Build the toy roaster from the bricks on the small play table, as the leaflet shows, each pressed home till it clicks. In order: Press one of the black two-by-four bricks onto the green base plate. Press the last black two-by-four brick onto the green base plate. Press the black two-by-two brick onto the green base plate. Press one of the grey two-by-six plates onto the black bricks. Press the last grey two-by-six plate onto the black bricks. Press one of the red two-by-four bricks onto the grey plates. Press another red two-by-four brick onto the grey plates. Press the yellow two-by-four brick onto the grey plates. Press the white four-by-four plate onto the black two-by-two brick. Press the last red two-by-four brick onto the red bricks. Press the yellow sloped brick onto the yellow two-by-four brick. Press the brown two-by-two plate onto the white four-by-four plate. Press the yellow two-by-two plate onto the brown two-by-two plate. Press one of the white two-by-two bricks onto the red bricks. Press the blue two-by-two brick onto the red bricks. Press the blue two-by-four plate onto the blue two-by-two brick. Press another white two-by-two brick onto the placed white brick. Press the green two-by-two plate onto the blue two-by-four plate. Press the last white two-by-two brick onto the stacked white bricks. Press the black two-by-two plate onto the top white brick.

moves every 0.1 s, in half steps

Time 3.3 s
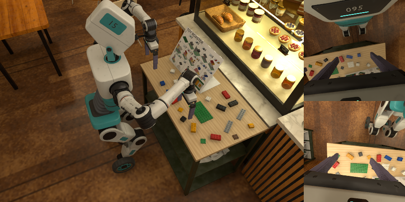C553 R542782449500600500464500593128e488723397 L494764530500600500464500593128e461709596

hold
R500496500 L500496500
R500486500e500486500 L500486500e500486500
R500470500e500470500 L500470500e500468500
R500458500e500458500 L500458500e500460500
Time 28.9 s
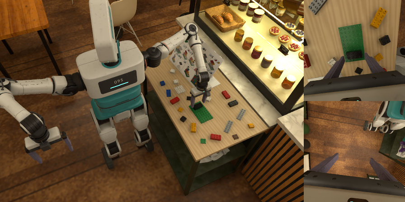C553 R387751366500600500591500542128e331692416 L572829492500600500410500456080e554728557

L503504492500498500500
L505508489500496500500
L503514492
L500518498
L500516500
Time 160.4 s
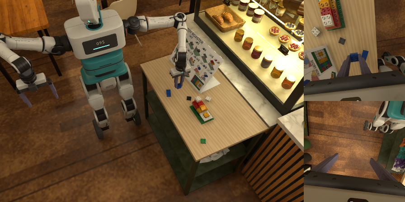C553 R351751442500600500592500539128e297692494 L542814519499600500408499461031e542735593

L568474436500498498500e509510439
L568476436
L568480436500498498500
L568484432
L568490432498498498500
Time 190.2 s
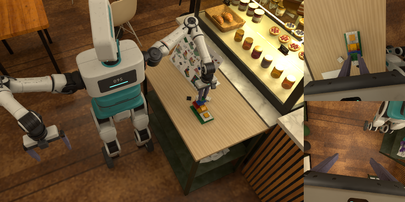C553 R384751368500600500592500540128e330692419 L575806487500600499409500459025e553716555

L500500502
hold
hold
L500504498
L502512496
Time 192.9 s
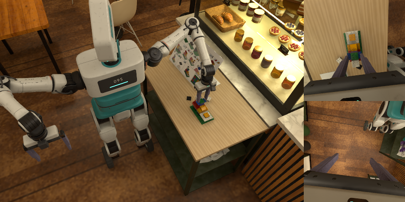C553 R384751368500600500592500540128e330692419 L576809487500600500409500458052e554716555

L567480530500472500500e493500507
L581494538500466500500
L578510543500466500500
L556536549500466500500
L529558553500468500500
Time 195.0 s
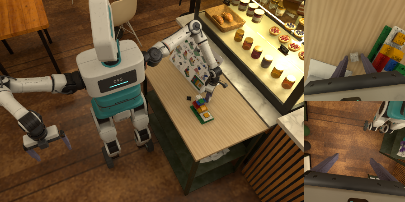C553 R384751368500600500592500540128e330692419 L593835508500600500447500415052e557719552

hold
hold
L500500500500500500460
L500500500500500500460
L500500500500500500460
L500500500500500500460
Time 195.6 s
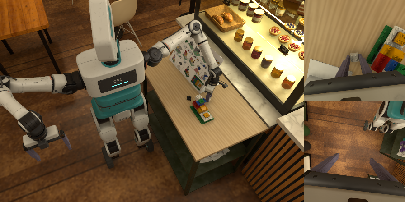C553 R384751368500600500592500540128e330692419 L593836508500600500447500415031e557719552

L500500500500500500490
L500500500500500500490
L500486500500500500490
L500462500
L496438498500508500500
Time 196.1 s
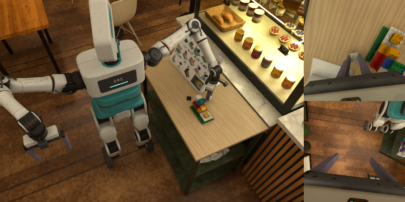C553 R384751368500600500592500540128e330692419 L593830508500600500446500416031e556717553

L493418493500522500500e469484529
L489408489500532500500e467486529
L485406487500536502500e470484525
L470416481500536502500e474484518
L450434473500536502500e476488516
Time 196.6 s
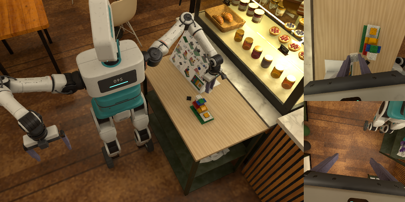C553 R384751368500600500592500540128e330692419 L587806504501600500423501437031e547712561

L437460466500534502500
L433488460500532500500
L439508462500526500500
L457512470500518502500
L474510481500512502500
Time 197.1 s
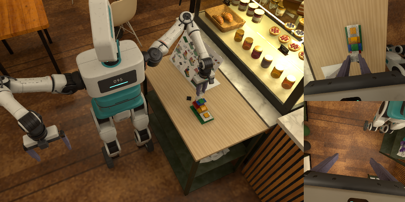C553 R384751368500600500592500540128e330692419 L573804495501600500410501456031e546711560

hold
hold
hold
hold
L502506500
L502512500
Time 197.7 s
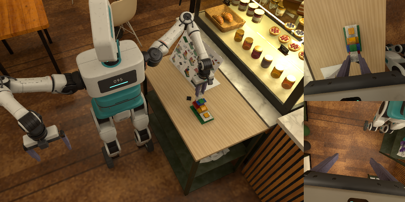C553 R384751368500600500592500540128e330692419 L572805494500600500409500458031e547711560

L500512500
L500510498
hold
L500504500
L500504502
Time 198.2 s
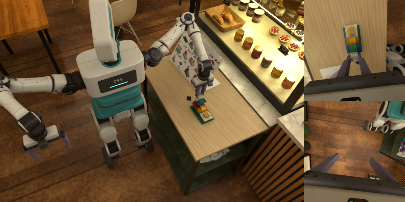C553 R384751368500600500592500540128e330692419 L572807494500600500409500458031e548712559

L500508500
L500512500
L500516500
L500520500
L500524500
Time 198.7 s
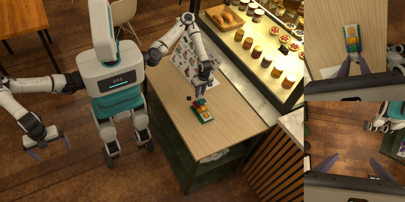C553 R384751368500600500592500540128e330692419 L572808494501600500409501458031e549712559

L500518500
hold
hold
L500508500e502508500
L500500500500502502513
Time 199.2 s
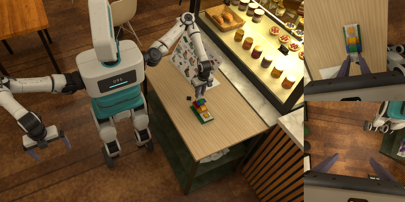C553 R384751368500600500592500540128e330692419 L572809494501600500409501458031e548712559

hold
hold
hold
hold
hold
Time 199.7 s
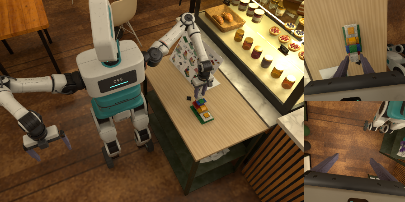C553 R384751368500600500592500540128e330692419 L572809494500600500409500459044e548712559

L500496500
L500480500
L498466504500502500508
L489472529500514500500
L481488554500530500500
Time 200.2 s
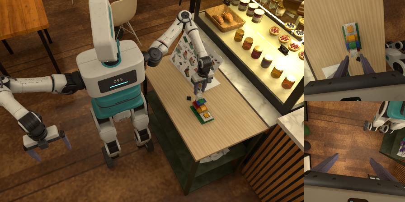C553 R384751368500600500592500540128e330692419 L571803498500600500406500466044e544710562

L472514560500536500500e447486531
L471540550500536500500e464498521
L475560536500536500500
L476568524500536500500
L476566516502534500500
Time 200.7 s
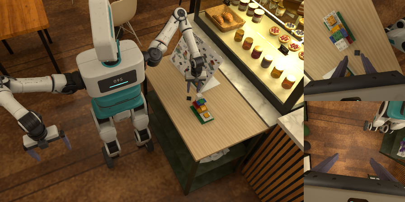C553 R384751368500600500592500540128e330692419 L563817509500600500400500501052e536708567

L481560512502530500500
L487548509500524500500e517512494
L491532507500516500500
L496516504500508500500
hold
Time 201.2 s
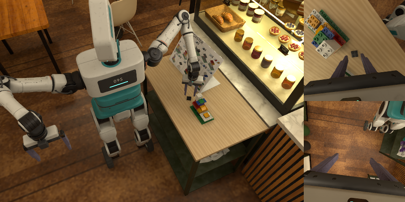C553 R384751368500600500592500540128e330692419 L560826511500600500402500518052e541710565

hold
hold
L498520500
L498540500500498500500
L498544500
L500538500
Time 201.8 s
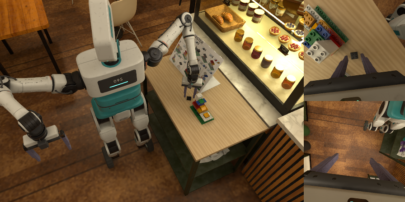C553 R384751368500600500592500540128e330692419 L560833511500600500401500517052e545713562

L500526500
L500516500
hold
hold
hold
L500500500500500500460
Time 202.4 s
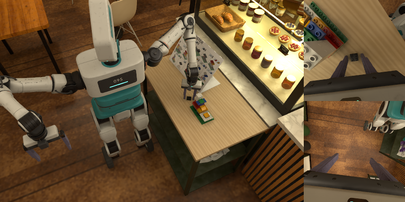C553 R384751368500600500592500540128e330692419 L560837511500600500401500517052e548715561

L500500500500500500460
L500500500500500500460
hold
L500500500500500500467
hold
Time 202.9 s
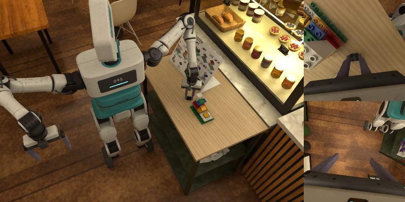C553 R384751368500600500592500540128e330692419 L560837511500600500401500517031e548715561

L500486500
L500462500e474486518
L502438498500492500500e462478523
L507420493500476502500e458476522
L511410491500468502500e454478524
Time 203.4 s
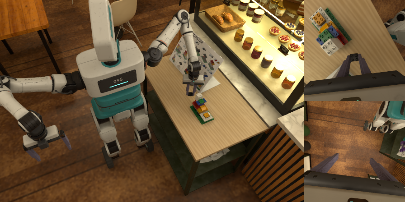C553 R384751368500600500592500540128e330692419 L561822510500600500400500505031e540710565

L513408491500466500500e458482518
L519412486500464500500e473488512
L527416472500462500500e496496502
L532436457500464502500
L536466441500468502500
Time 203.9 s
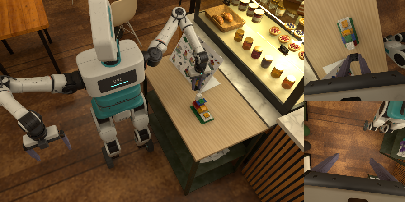C553 R384751368500600500592500540128e330692419 L568801502500600500404499472031e536708567

L532490441500472500500
L522506456500480498500
L514510475500488498500
L505506488
hold
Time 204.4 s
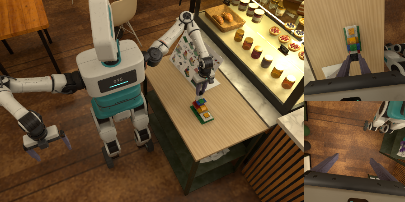C553 R384751368500600500592500540128e330692419 L572801494500600500409500459031e547711560

L500500500
hold
hold
L500506502
L500510502
L500510500
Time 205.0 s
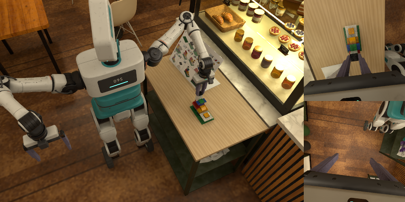C553 R384751368500600500592500540128e330692419 L572803494500600500409500459031e547711560

L500510500
hold
L500504500
L500506500
L500508500
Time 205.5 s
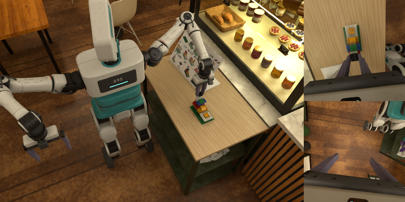C553 R384751368500600500592500540128e330692419 L572804494500600500409500459031e547711560

L500510500
L500516500
L500520500
L500524500
L500524500500500502500
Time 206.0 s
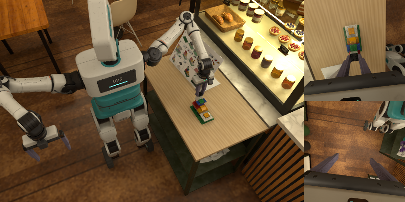C553 R383751368500600500592500540128e330692419 L572804494501600500409501459031e547710560

hold
hold
L500512500
L500502500
L498498500
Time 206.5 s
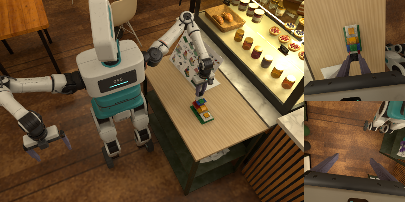C553 R384751368500600500592500540128e330692419 L572804494500600500409500459031e547710560

L498494498e500506502
hold
hold
hold
L502502502
L502504502
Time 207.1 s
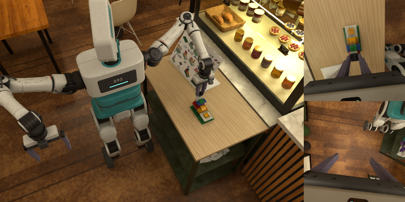C553 R384751368500600500592500540128e330692419 L572804494500600500409499459031e547711560

L500506500
L500508500
L500512500
L500516500502500500500
L500520500
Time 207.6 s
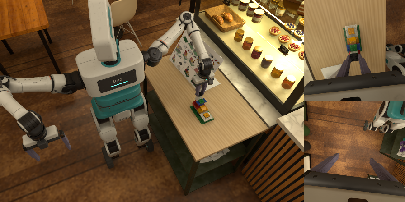C553 R383751368500600500592500540128e330692419 L572804494500600500409500459031e547711560

L500524500
hold
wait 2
L500512500
L500502500
L500498500
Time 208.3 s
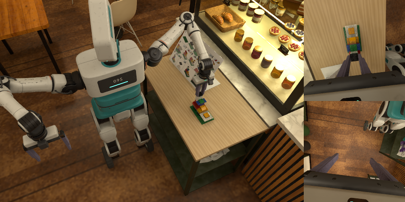C553 R384751368500600500592500540128e330692419 L572804494500600500409500459031e547711560

L500496500500500500500
hold
hold
hold
hold
L498502498
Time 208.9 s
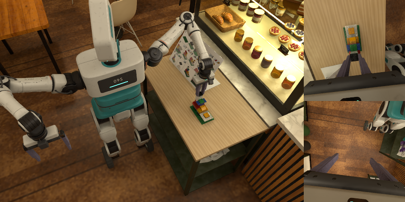C553 R384751368500600500592500540128e330692419 L572804494500600500409500459031e547711560

L498504498
L500508500
L500512500
L500514500
L500516500
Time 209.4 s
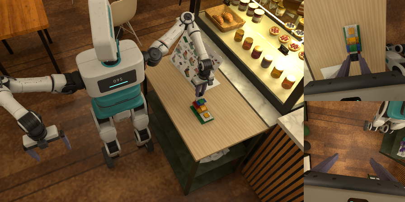C553 R384751368500600500592500540128e330692419 L572805494500600500409500459031e548711559

L500516500
L500516500
hold
hold
L500508500
L500500500498500500513
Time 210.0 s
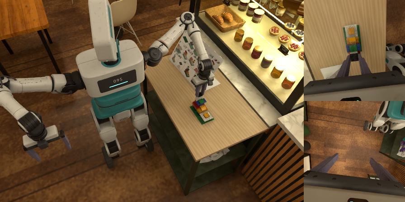C553 R384751368500600500592500540128e330692419 L572805494500600500409500459031e548711559

L500498500
hold
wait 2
L500500500
L500498500
L500488500
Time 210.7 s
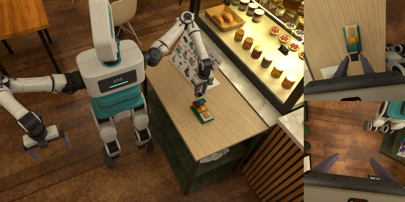C553 R384751368500600500592500540128e330692419 L572805494500600500409500459044e547711560

L502476504500500500536
L514466523e476498518
L526462545
L533466557
L534470561
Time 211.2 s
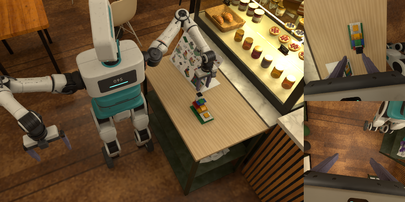C553 R384751368500600500592500540128e330692419 L577796502501600499409500459071e540709565

L533472559
L531474553
L524484540
L516494528502500500500
L507498513
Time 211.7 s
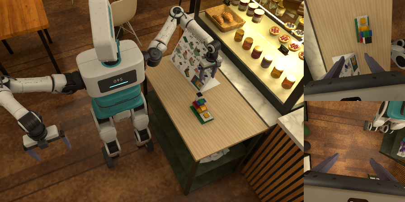C553 R384751368500600500592500540128e330692419 L584791515500600499409500459080e533707568

L502500504e502506500
hold
hold
hold
hold
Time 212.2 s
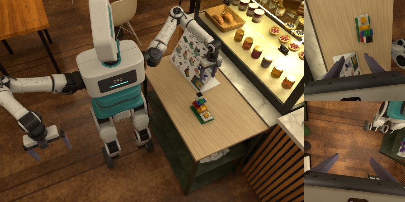C553 R384751368500600500592500540128e330692419 L584791516500600500409500459080e533708569

hold
hold
hold
hold
hold
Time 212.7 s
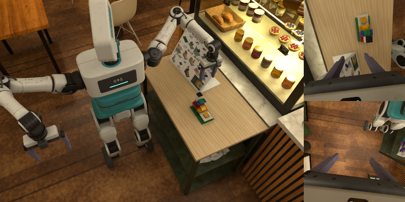C553 R384751368500600500592500540128e330692419 L584791516500600500409500459080e533708568

done
